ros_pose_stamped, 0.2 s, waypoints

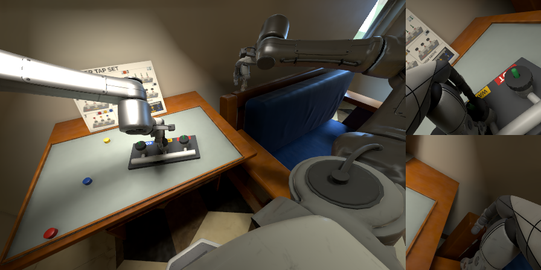R 569 -481 229, 0 0 -100, 97 -26 0, 29, tips 14 20 134, 17 82 135, 7 47 80, -11 43 71. L 548 -82 84, 0 1 -100, -92 39 0, 24, tips 14 -22 134, 16 -77 135, 7 -47 73, -11 -43 65. Base. Camera 126 -42 504, 62 -35 -70, -49 -87 0
right_pose: {position: {x: 0.5695, y: -0.4815, z: 0.2285}, orientation: {x: 0.794, y: 0.608, z: 0.001, w: 0.001}}
right_gripper: {position: 0.0285}
right_thumb: {thumb_x: 0.0135, thumb_y: 0.0196, thumb_z: 0.1337}
right_index: {index_x: 0.0166, index_y: 0.0819, index_z: 0.1351}
right_middle: {middle_x: 0.0072, middle_y: 0.0467, middle_z: 0.0797}
right_ring: {ring_x: -0.0106, ring_y: 0.0434, ring_z: 0.0712}
left_pose: {position: {x: 0.5479, y: -0.0822, z: 0.0844}, orientation: {x: -0.552, y: 0.834, z: 0.002, w: 0.003}}
left_gripper: {position: 0.0240}
left_thumb: {thumb_x: 0.0138, thumb_y: -0.0218, thumb_z: 0.1341}
left_index: {index_x: 0.0159, index_y: -0.0771, index_z: 0.1349}
left_middle: {middle_x: 0.0073, middle_y: -0.0467, middle_z: 0.0727}
left_ring: {ring_x: -0.0106, ring_y: -0.0434, ring_z: 0.0647}
base: {forward: 0.0000, left: 0.0000, turn_left: 0.000}

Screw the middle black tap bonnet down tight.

right_pose: {position: {x: 0.5691, y: -0.4824, z: 0.2281}, orientation: {x: 0.794, y: 0.607, z: 0.001, w: 0.001}}
right_thumb: {thumb_x: 0.0137, thumb_y: 0.0188, thumb_z: 0.1339}
right_index: {index_x: 0.0167, index_y: 0.0820, index_z: 0.1351}
right_middle: {middle_x: 0.0072, middle_y: 0.0467, middle_z: 0.0798}
right_ring: {ring_x: -0.0106, ring_y: 0.0437, ring_z: 0.0706}
left_pose: {position: {x: 0.5494, y: -0.0823, z: 0.0845}, orientation: {x: -0.622, y: 0.783, z: 0.001, w: -0.002}}
left_gripper: {position: 0.0238}
left_thumb: {thumb_x: 0.0139, thumb_y: -0.0214, thumb_z: 0.1341}
left_index: {index_x: 0.0158, index_y: -0.0775, index_z: 0.1348}
left_ring: {ring_x: -0.0107, ring_y: -0.0434, ring_z: 0.0646}
base: {forward: 0.0000, left: 0.0001, turn_left: 0.001}
